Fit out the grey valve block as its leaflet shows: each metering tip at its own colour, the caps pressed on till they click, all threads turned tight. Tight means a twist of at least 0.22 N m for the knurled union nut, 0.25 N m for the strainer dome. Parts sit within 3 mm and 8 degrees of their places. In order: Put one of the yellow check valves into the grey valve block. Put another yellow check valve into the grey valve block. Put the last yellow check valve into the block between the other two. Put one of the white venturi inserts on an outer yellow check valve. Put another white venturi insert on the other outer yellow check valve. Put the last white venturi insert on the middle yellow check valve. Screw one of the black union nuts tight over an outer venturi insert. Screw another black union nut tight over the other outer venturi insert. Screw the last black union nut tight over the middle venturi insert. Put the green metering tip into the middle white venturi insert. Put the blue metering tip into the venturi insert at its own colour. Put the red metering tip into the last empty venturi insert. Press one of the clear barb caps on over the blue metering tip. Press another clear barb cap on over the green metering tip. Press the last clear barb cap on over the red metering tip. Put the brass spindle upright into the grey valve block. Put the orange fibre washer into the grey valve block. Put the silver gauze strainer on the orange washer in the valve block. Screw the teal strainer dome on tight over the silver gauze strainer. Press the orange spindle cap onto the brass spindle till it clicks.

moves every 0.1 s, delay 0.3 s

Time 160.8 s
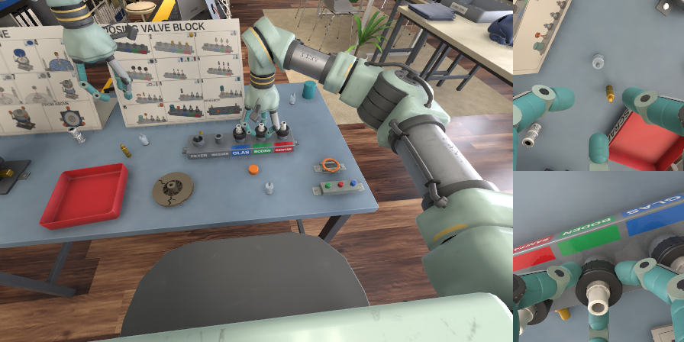C553 R503606369500600500426500567031t500476646i521512646m480512646e561556330 L410576371500600500593500463045t500531647i526484646m474485647e400519300 E494552

R501498498500498500500t500515493i481489490m519488490
R501498498500494500500t500505498i493496497m507496497
R501498498500483500500t500499500i501500500m499500500
R501498498500470500500t500498500i502501500m499501500
R501498498500454500500t500497500i503501500m498502500
R501498498500440500500t500497500i503501500m499502500
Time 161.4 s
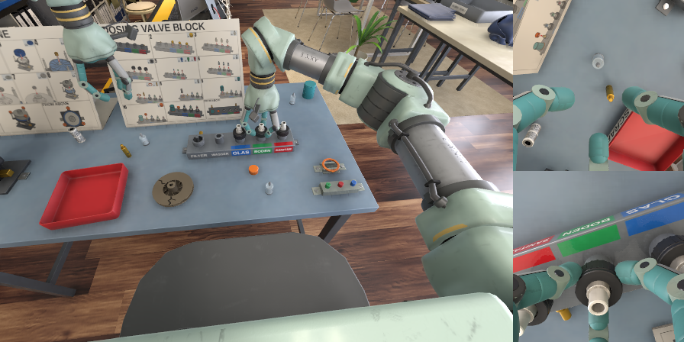C553 R503606369500600500426500567032t500476646i521512646m479512646e561556330 L410576371500600500593500463045t500531647i526484646m474485647e400519300 E494552

R500498498500431501500
R500498499500426501500
R501499499500425500500
R501499499500425500500t500499500i501501500m498501500
R501499499500425500500
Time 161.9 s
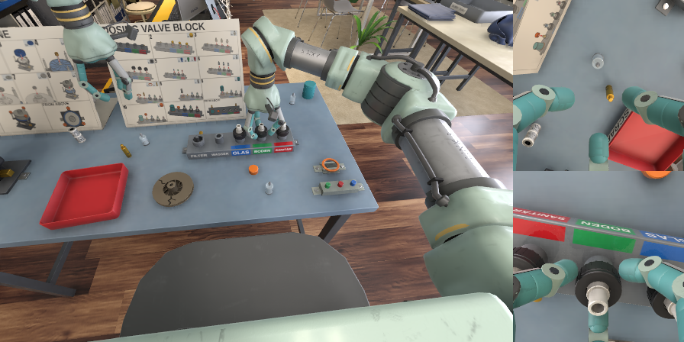C552 R503606369500600500401500514040t500472646i525514646m476514647e561552330 L410576371500600500593500463045t500531647i526484646m474485647e400519300 E494552

R501498499500424500500t500498501
R501499499500424500500
R501498499500424500500
R501499498500424500500e496493500
R501498499500425500500
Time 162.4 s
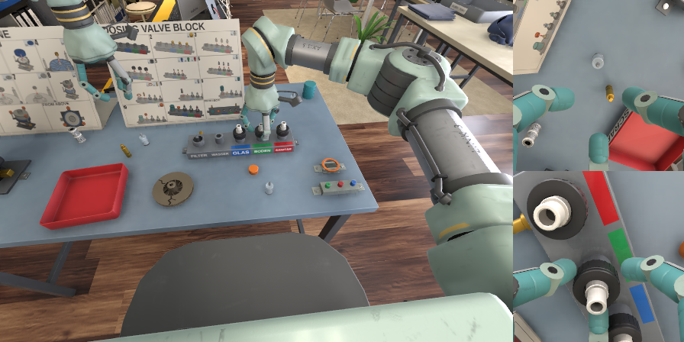C552 R503606369500600500435500424043t500471646i526515646m474515647e562547330 L410576371500600500593500463045t500531647i526484646m474485647e400520300 E494552

R501499499500425500500
R501499499500425501500
R501499499500424501500
R501498499500424501500
R501499498500424500500
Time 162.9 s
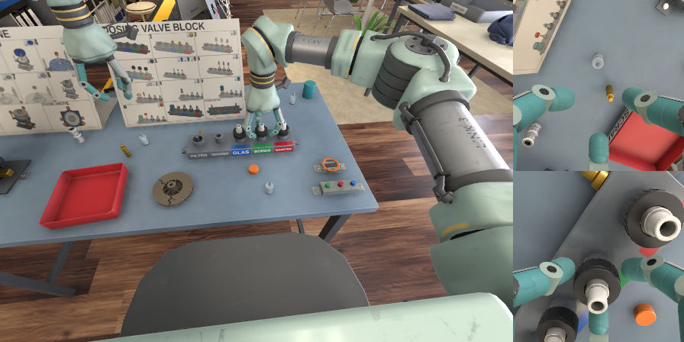C552 R503606369500600500530500405044t500469647i526515646m474515647e561542330 L410576371500600500593500463045t500531647i526484646m474485647e400519300 E494552

R501498498500424500500
R501498499500424500500
R501498499500424500500
R501499499500425500500
R501499499500428501500
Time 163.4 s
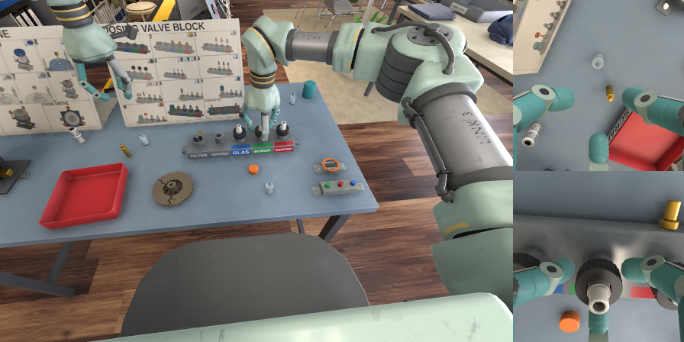C552 R503606369500600500597500476044t500469647i526515646m474515647e561539329 L410576371500600500593500463045t500531647i526484646m474485647e400519300 E494552

R501499498500447501500
hold
R501499499500487500500
hold
hold
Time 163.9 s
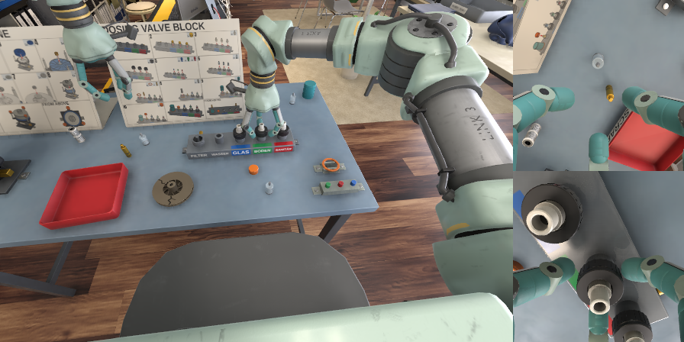C552 R503606369500600500576500566044t500469647i526515646m474515647e560536329 L410576371500600500593500463045t500531647i526484646m474485647e400519300 E494552

hold
R501498499500502500500t500505500i497498500m504498500
R501498499500504500500t500506500i496498500m505497500
R501498499500506500500t500506500i496498500
R501499499500510500500t500504500i496498500m504497500
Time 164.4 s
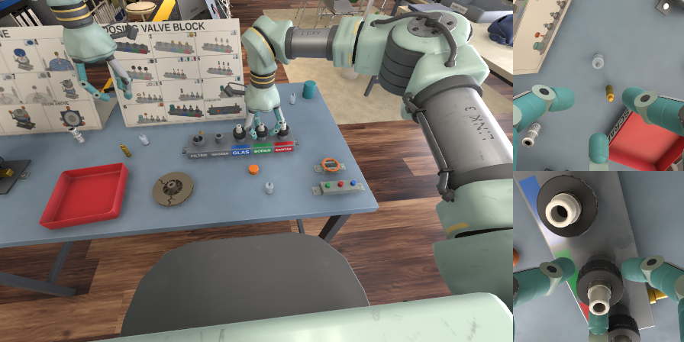C552 R503606369500600500567500574044t500470647i526515646m474515647e560536329 L410576371500600500593500463045t500531647i526484646m474485647e400519300 E494552

R501499499501520500500t500504498i495497498m505497498
R501499499501532500500t500512494i485492493m515491492e500508501
R501499499500548500500t500519491i477487488m523487487
R501499499500562500500t500519491i477487487m523486487
R501498499500571500500t500520491i475486486m524485486
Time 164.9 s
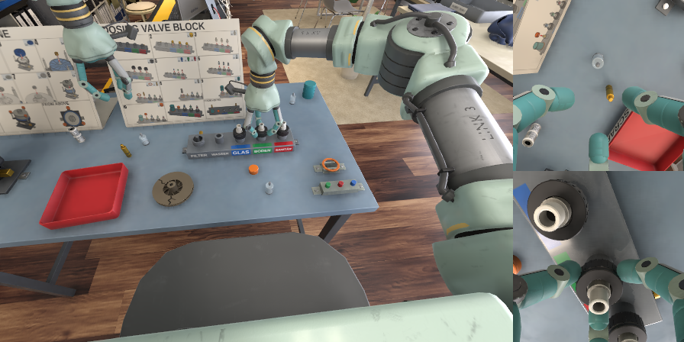C552 R503606370500600500577500563034t500475647i522512647m479513647e560536329 L410576371500600500593500463045t500531647i526484646m474485647e400519300 E494552

R501498499501575500500t500521490m524485485
R501498499501576500500
R501498498500577500500i475487485
R501498498500577500500
R501498498500577500500
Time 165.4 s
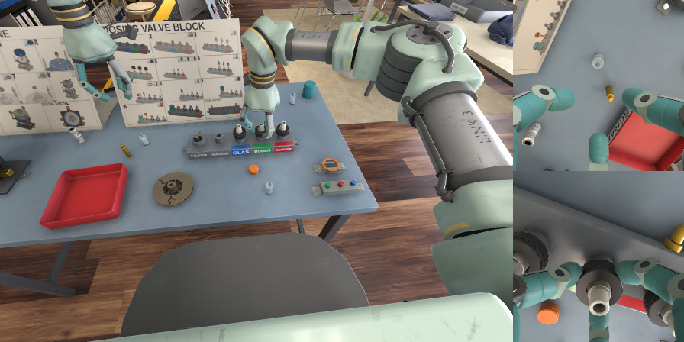C552 R503606369500600500599500485031t500477646i521512646m480512646e561538329 L410576371500600500593500463045t500531647i526484646m474485647e400519300 E494552

R501498498500577500500e497512502
R501498498500577500500
R501498498500577500500
R501498498500575500500
R501498498500566500500
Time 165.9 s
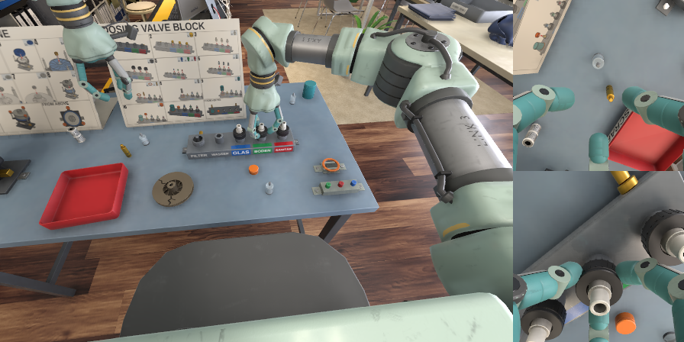C553 R503606369500600500538500408031t500476646i521512646m480512646e561541329 L410576371500600500593500463045t500531647i526484646m474485647e400519300 E494552

R501498498500556500500
R501498498500547500500
R501498498500542500500
R501498498500540500500
R501498498500540500500e496511501
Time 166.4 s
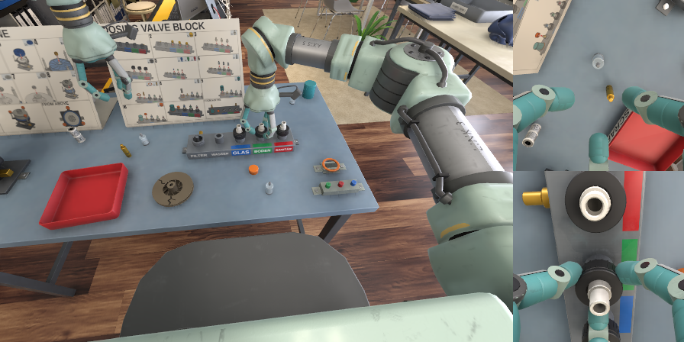C553 R503606370500600500451500413031t500476646i521512646m480512646e562545330 L410576371500600500593500463045t500531647i526484646m474485647e400519300 E494552

R501498498500540500500
R501498498500540500500
R501498498500540500500
R501498498500540500500
R501498498500540500500
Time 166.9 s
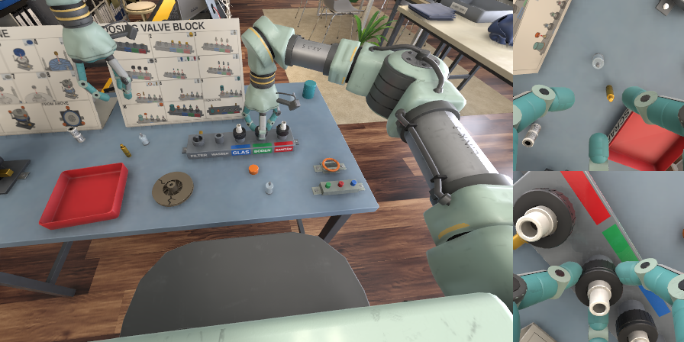C553 R503606370500600500413500451031t500476646i521512646m480512646e562548330 L410576371500600500593500463045t500531647i526484646m474485647e400519300 E494552

R501498498500540500500m524484485
R501498498500540500500
R501498497500540500500i474488486m522482485
R500498497500540500500
R500497497500539500500i473491486m521480486
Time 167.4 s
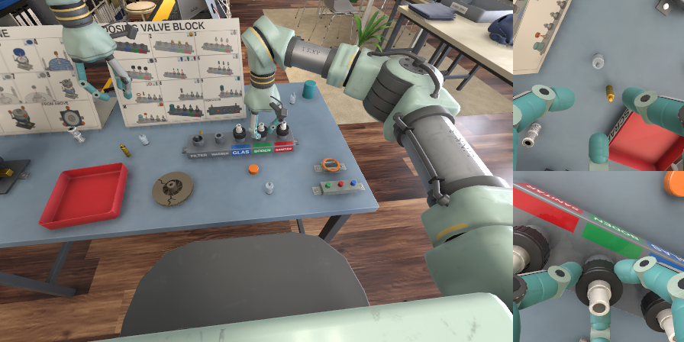C553 R503606370500600500400500502031t500477646i522510646m481513646e561551330 L410576371500600500593500463045t500531647i526484646m474485647e400519300 E494552

R500497497500532501500m520478485
R501498498500497500500i471495485m519476485
hold
Ri469497485m518474485
hold
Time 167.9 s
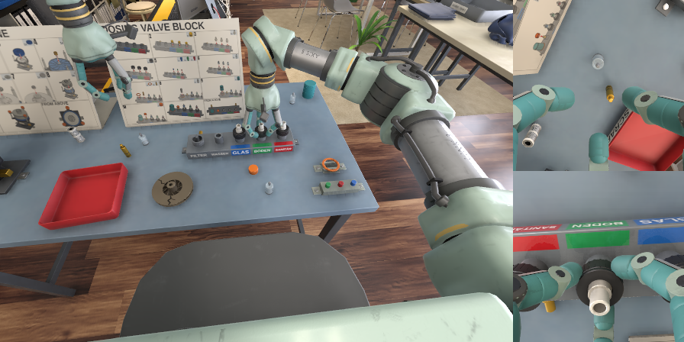C553 R503606369500600500413500549031t500477646i524506645m483516645e561553330 L410576371500600500593500463045t500531647i526484646m474485647e400519300 E494552

hold
R501499499t500516493i477493489m519483488
Rt500506498i491498497m507492497
Rt500499500i501500500m500501500
R501498499t500498500i501501500m498501500
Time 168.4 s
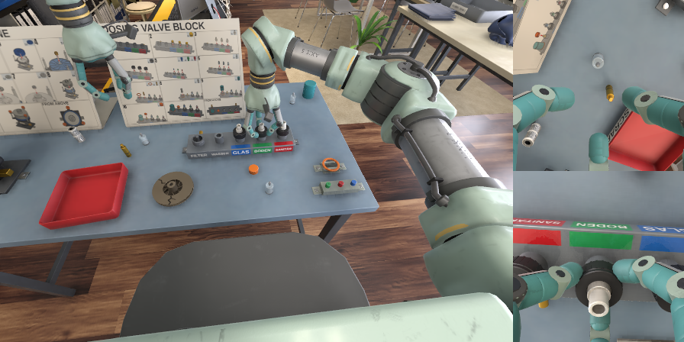C552 R503606370501600500406501535031t500477646i522509645m480513646e561553330 L410576371500600500593500463045t500531647i526484646m474485647e400519300 E494552

R501492499500500500500t500497500i502502500m497501500
R502483498500498500500t500497500i502502500m497500500
R507471493500490500500i502502500
R515463484500479500500t500498500m498500500
R529464471500468501500t500498500i500502500m498500500
R541469458500460501500t500498500i500503500m498500500
R551480449500455501500
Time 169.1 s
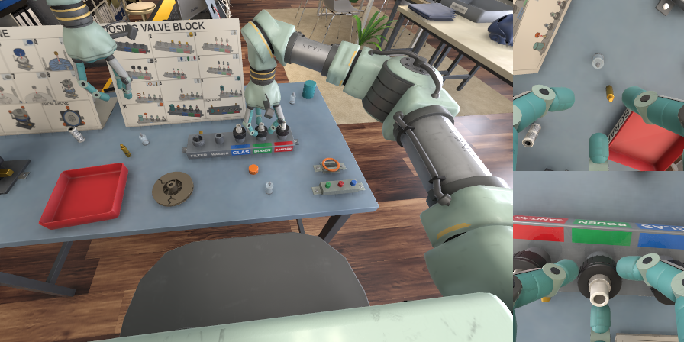C552 R503603369501600500406501533040t500472646i526511646m476516646e562550330 L410576371500600500593500463045t500531647i526484646m474485647e400519300 E494552

R555489444499453500500
R557497442499452500500i501501501
R556503441499451499500
R555509442499451500500
R553514444499453500500
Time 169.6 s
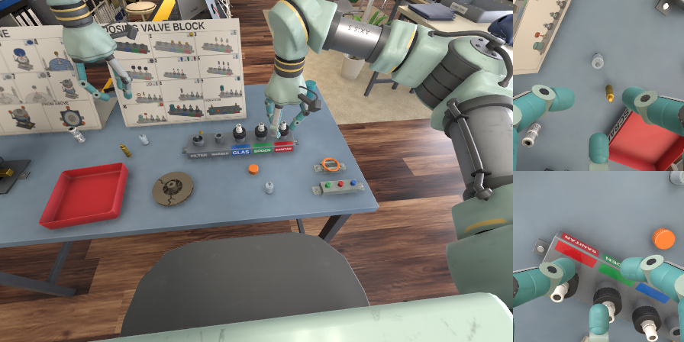C552 R518592355500600501401500483044t500470646i526514646m474516647e582542326 L410576371500600500593500463045t500531647i526484646m474485647e400519300 E494552

R546519451499458500500
R538521460499464499500
R526521472499473499500
R516518482499481500500
R508513490499489500500
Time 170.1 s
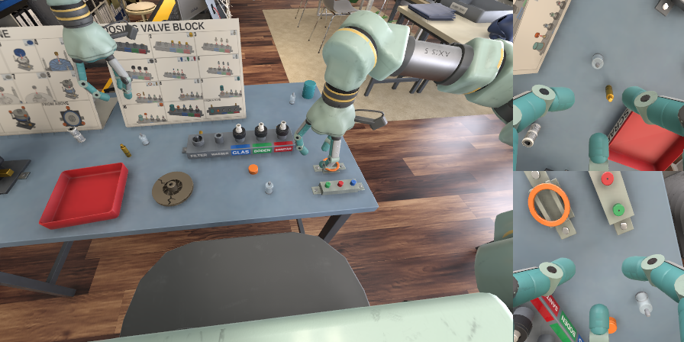C552 R538596334499600501431500428045t500470646i527515647m474516647e606542313 L409576371500600500593500463045t500531647i526484646m474485647e400519301 E494552

hold
hold
R500499498500499500500
hold
hold
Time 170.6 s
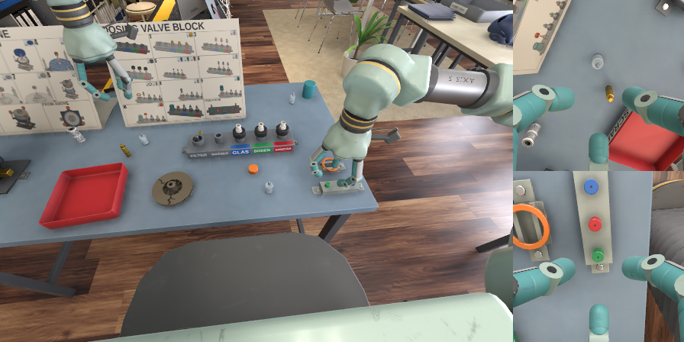C552 R545603327500600500452499412045t500470646i527515647m474516647e613546308 L409576371500600500593500463045t500531647i526484646m474485647e400519301 E494552

R501505499t500504500i495498500m503497500
R502511500t500508500i493497500m506496500
R503519500t500505498i492496497m507495497
R503523500501500500500t500502500i497498500m502499500
R502523500t500503501i496498501m503498501
R501519499t500502501i498499501
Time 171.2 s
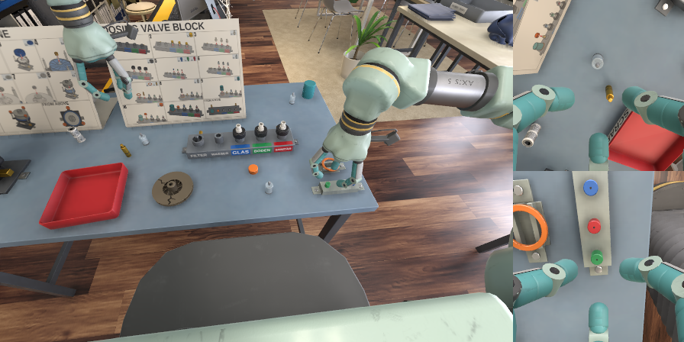C552 R546604326500600499453499412037t500474646i523513647m477514647e614546308 L409576371500600500593500463045t500531647i526484646m474485647e400519301 E494552

R500514499i499499500m502499500
R500510499t500509496i488493494m511494494
Rt500502500i499500500m501499500
Rt500504499i494497498m506497498
Rt500497502i505503502m496502502
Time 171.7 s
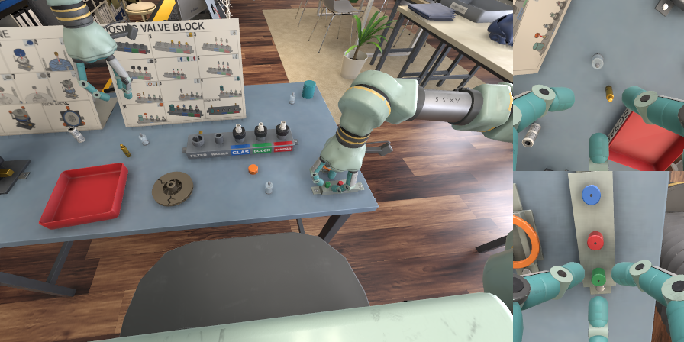C552 R546612327500600500453500412027t500478647i518510647m481511647e614551307 L409576371500600500593500463045t500531647i526484646m474485647e400519301 E494552

hold
Rm496502502
Ri502501501
hold
hold
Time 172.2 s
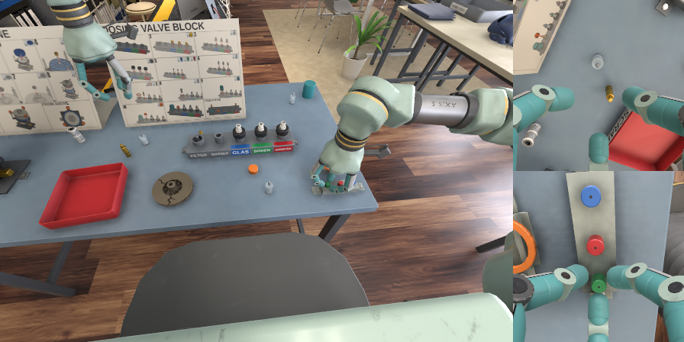C552 R547614327500600500453500412020t500481646i515509646m485509645e614552307 L409576371500600500593500463045t500531647i526484646m474485647e400519301 E494552

R499499499
R498498499
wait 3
R500499499
hold
hold
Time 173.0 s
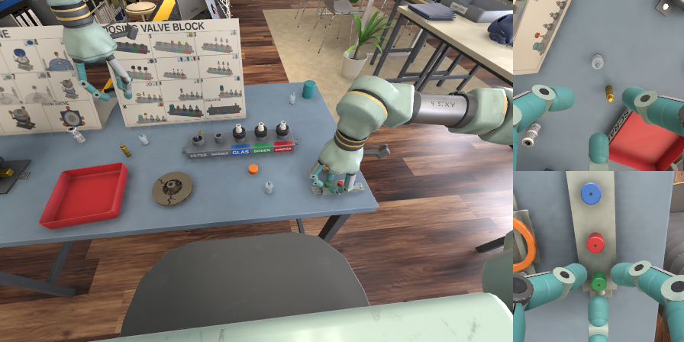C552 R546614327500600500453500412024t500480647i517510647m483510647e614552308 L409576371500600500593500463045t500531647i526484646m474485647e400519301 E494552

R500500499t500505500i496497500m505498500
R500500499
Rt500505500i495497500m505497500
Rt500505500i495498500m505497500
Rt500502500i497499500m502498500
Rt500504498i494497497m506496497
Rt500508496i489494494m510494494
Rt500511494i486492491m514492491
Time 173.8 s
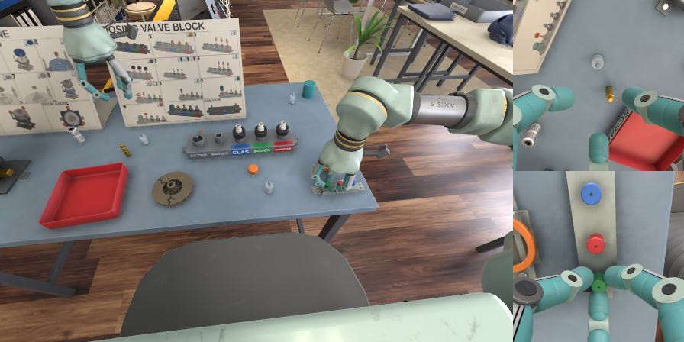C552 R546614327500600500453500412011t500487647i512507647m489507647e614552308 L409576371500600500593500463045t500531647i526484646m474485647e400519301 E494552

Rt500510495i487492492m513493492
hold
R500496499
R500492499i488493493
R500486499
R499480500
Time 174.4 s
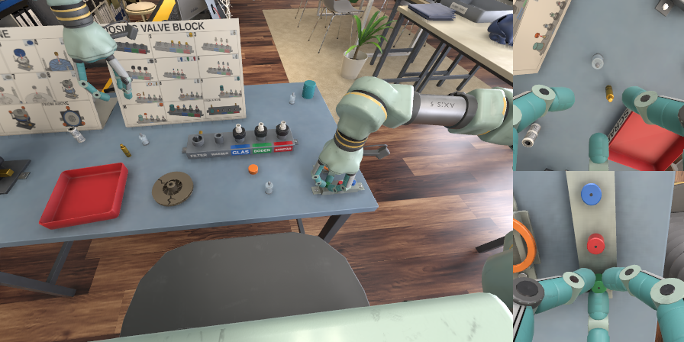C552 R546614327500600500453500412008t500488646i511506646m490506646e614552308 L409576371500600500593500463045t500531647i526484646m474485647e400519301 E494552

R492472506
R483465515
R471461527
R461461536
R454464543
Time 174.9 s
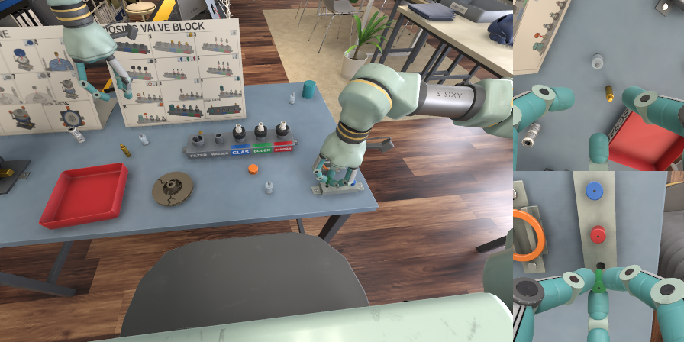C552 R545608328499600500453500412008t500488646i511506646m490506646e613550308 L409576371500600500593500463045t500531647i526484646m474485647e400519301 E494552

R450466547
R449469548
R448472549
R447476549
R447481550
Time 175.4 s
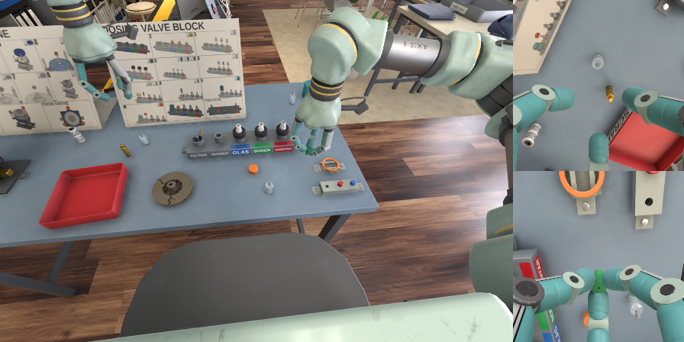C552 R530594343500600500453500412008t500488646i511506646m490506646e598541318 L409576371500600500593500463045t500531647i526484646m474485647e400519301 E494552

R450487547
R456494542501500500500
R467502531
R479508521
R490509511
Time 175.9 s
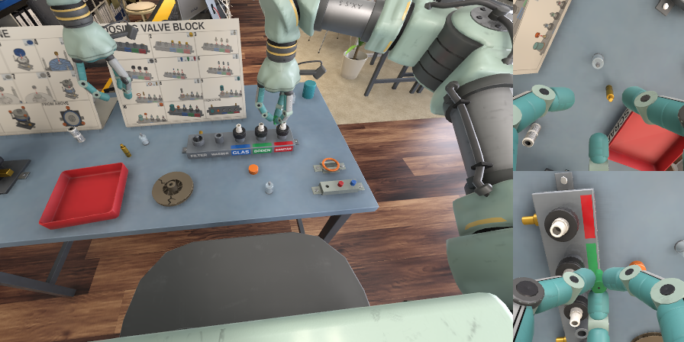C552 R510586362500600499453499412008t500488646i511506646m490506646e573533327 L410576371500600500593500463045t500531647i526484646m474485647e400519300 E494552

R496505504
Ri488492492m512494493
hold
hold
R501499499
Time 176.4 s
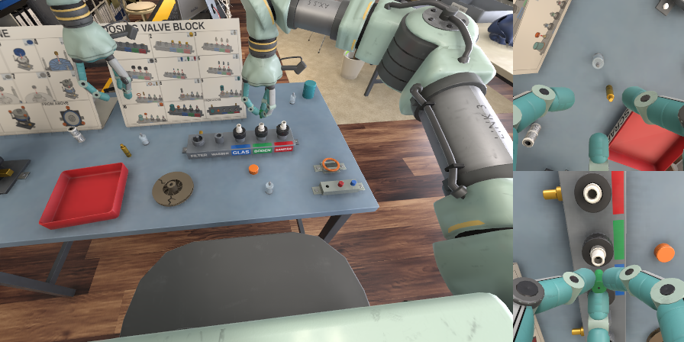C552 R502589370500600500453500412008t500488646i511506646m490506646e560534329 L410576371500600500593500463045t500531647i526484646m474485647e400519300 E494552

R502500499
R504504499500500504500
R505508499500500507500
R505511499500500507500
R504512499500500505500
R502511499
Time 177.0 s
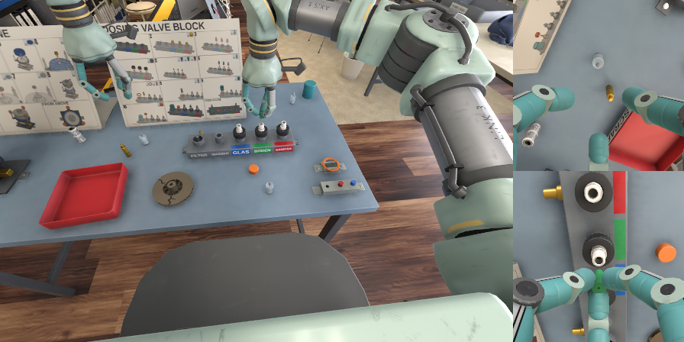C552 R502590370498600500453499412008t500488646i511506646m490506646e561535329 L410576371500600500593500463045t500531647i526484646m474485647e401519300 E494552

R501510499
R500508499
R501508498
R501507498
R501505499
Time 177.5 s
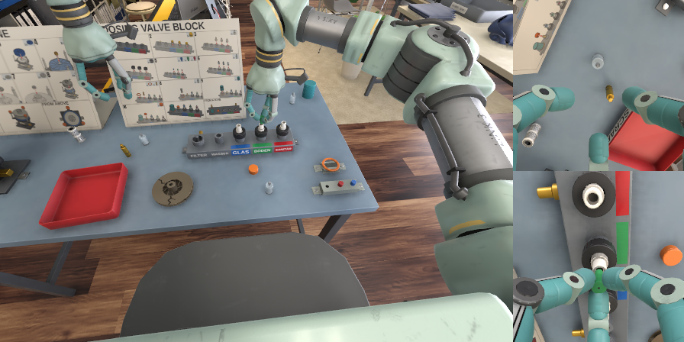C552 R503594370493600500453497412008t500488646i511506646m490506646e565540329 L410576371500600500593500463045t500531647i526484646m474485647e400519300 E494552

R501503499
hold
hold
hold
hold
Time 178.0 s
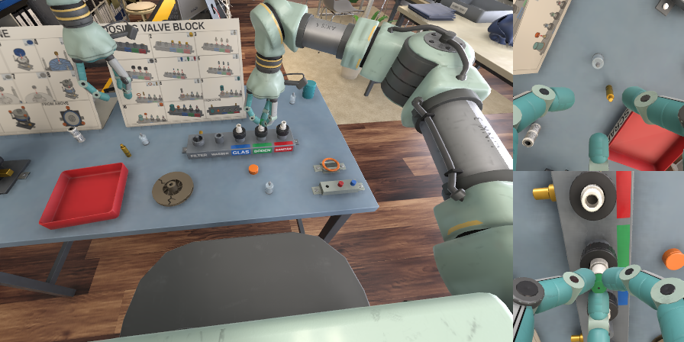C552 R503597370493600500453496412008t500488646i511506646m490506646e565542329 L410576371500600500593500463045t500531647i526484646m474485647e400519300 E494552

hold
hold
R502499499
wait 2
R502498499t500505498i494496497m506497497
Rt500499500i499500500m501500500
R502497499t500498500i501501500m499501500
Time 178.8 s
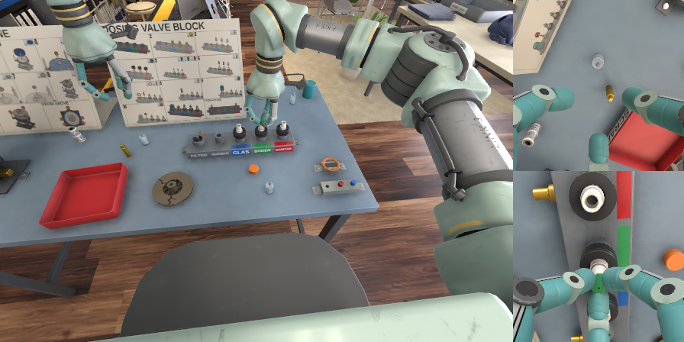C552 R503597370493600500453496412008t500488646i511506646m490506646e565542329 L410576371500600500593500463045t500531647i526484646m474485647e400519300 E494552

R502496499t500497500i502501500m498501500
R501491498t500497499i503501499m497501499
R503484497500499500500t500495500i504502500m496502500
R514478489500492500500m496502500
R528476479500484499500t500497501i503502501
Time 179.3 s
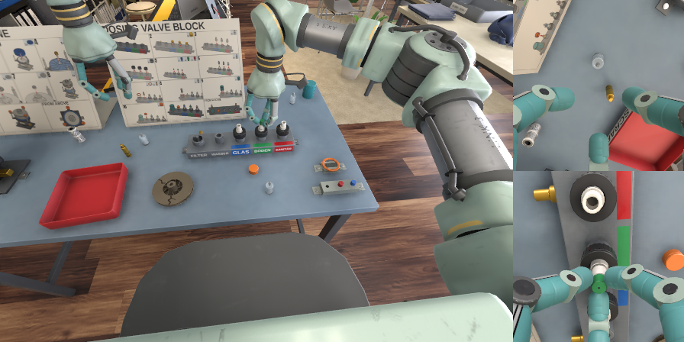C552 R503597370493600500453497412013t500486646i513507646m487507647e565541329 L410576371500600500593500463045t500531647i526484646m474485647e400519300 E494552

R547481467500475499500
R560488457500468498500m499501500
R570496451500464498500t500499500
R573502447500463498500
R574507447501462498500
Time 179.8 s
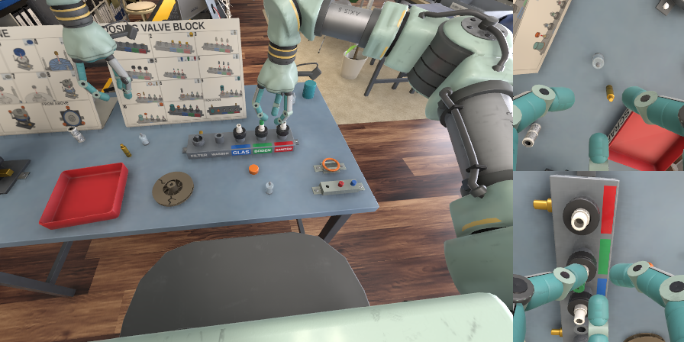C552 R512590364494600499469497405022t500481647i517510647m483509646e573536327 L410576371500600500593500463045t500531647i526484646m474485647e401519300 E494552

R573511447501462498500
R572515448501462498500
R569519449501463498500
R561521455501467498500
R550523462501472498500
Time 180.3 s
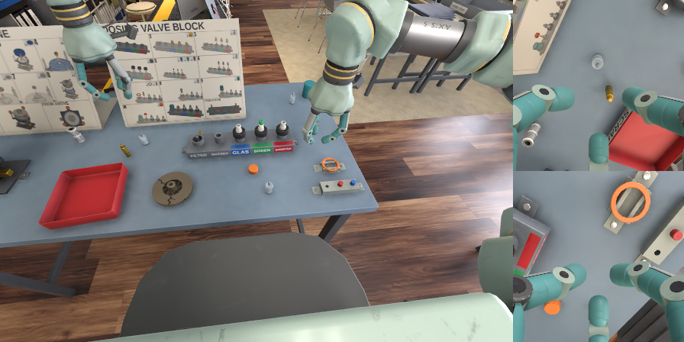C552 R540591345497600499518499402024t500480646i517510647m483510646e602535315 L409576371500600500593500463045t500531647i526484646m474485647e400519300 E494552

R535522474500478498500
R521519483500485499500
R510513491500491499500
R504507495
hold
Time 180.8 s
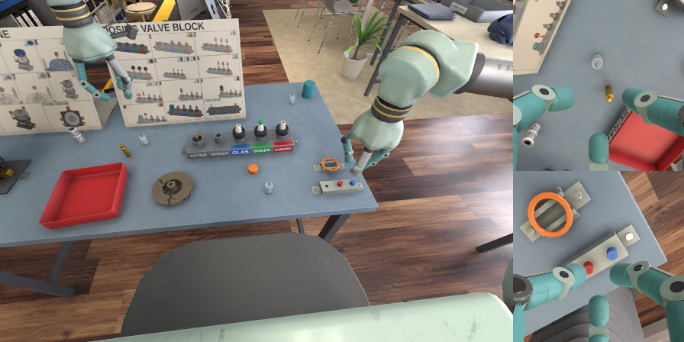C552 R561600330500600500555500417024t500480646i517510647m483510646e622539298 L409575371500600500593500463045t500531647i526484646m474485647e400519301 E494552

hold
hold
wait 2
R499498499
R498498499
hold
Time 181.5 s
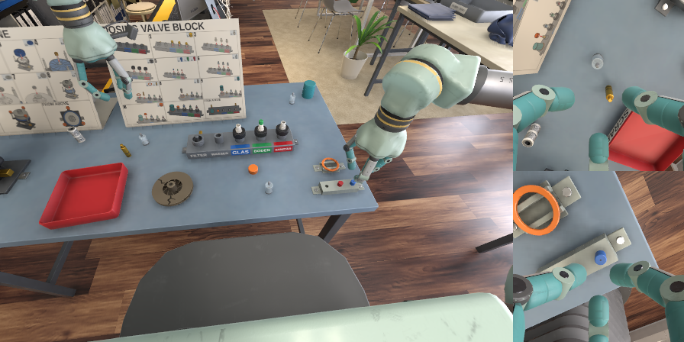C552 R563603328500600500560500420024t500480646i517510647m483510646e625541295 L409576371500600500593500463045t500531647i526484646m474485647e400519301 E494552

hold
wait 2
R501505499
R502511500
R503519500500500501500
R503523500
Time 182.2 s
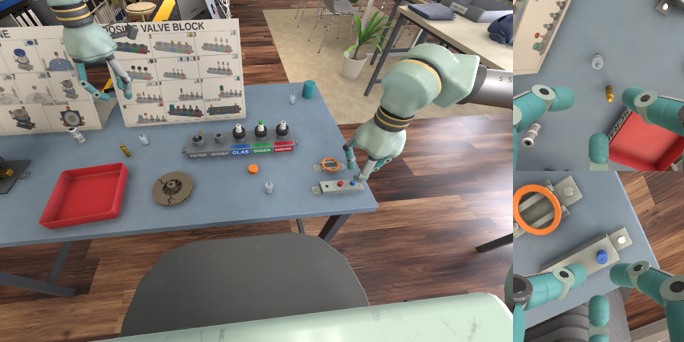C552 R563603328500600500560500420024t500480646i517510647m483510646e624541295 L409576371500600500593500463045t500531647i526484646m474485647e400519301 E494552

R502522499
R501518499
R500513499
R500510499
hold
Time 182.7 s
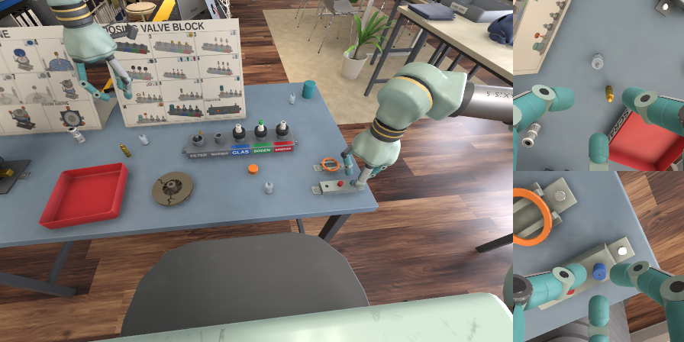C552 R564610329499600500560500420024t500480646i517510647m483510646e625544295 L409576371500600500593500463045t500531647i526484646m474485647e400519301 E494552

hold
hold
hold
R499500499t500504500i496498500m503498500
Rt500505500m504498500
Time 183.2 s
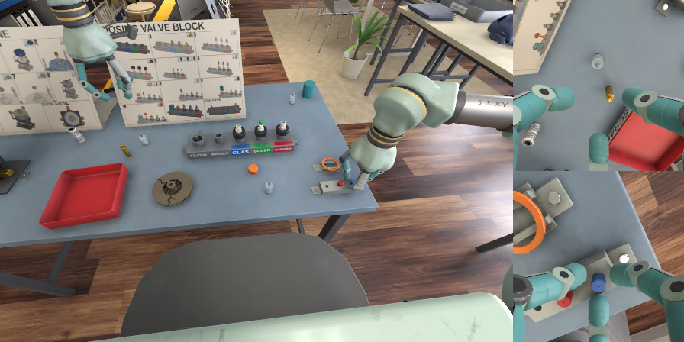C552 R564614329499600500560500420024t500480646i517510647m483510646e625546295 L409576371500600500593500463045t500531647i526484646m474485647e400519301 E494552

Rt500505500i495497500m504498500
Rt500505500i495497500m504498500
Rt500505500i499500499m504498500
Ri500500499m504497500
Rt500502499i493496497m503498498
Rt500504497i488493495m506496496
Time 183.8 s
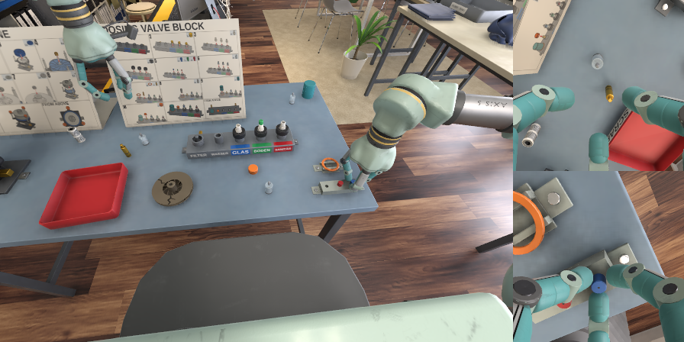C552 R564614329499600500560500420013t500487647i514508648m487508647e625546295 L409576371500600500593500463045t500531647i526484646m474485647e400519301 E494552

Rt500506496i487492493m508495494
Rt500506496i486492492m508495494
R499496499t500507496i485491492m510494494
R499491499t500508496i484491491m511494494
R498485499
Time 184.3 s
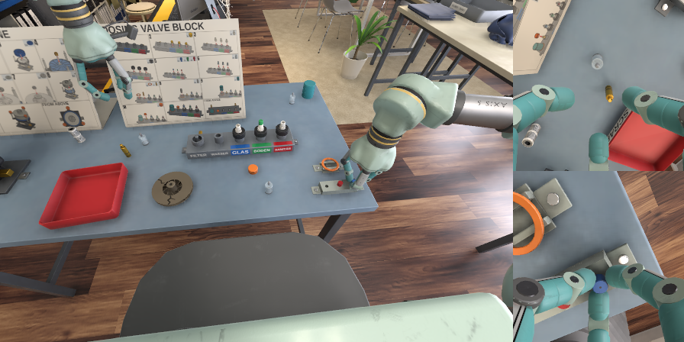C552 R564614329500600500560500420010t500489646i513508647m490506645e625546295 L409576371500600500593500463045t500531647i526484646m474485647e400519301 E494552

R497478500
R488473504t500507496i490494494m509496495
R476469510t500505497i492495495m507497496
R461467519
R448467525i492495496
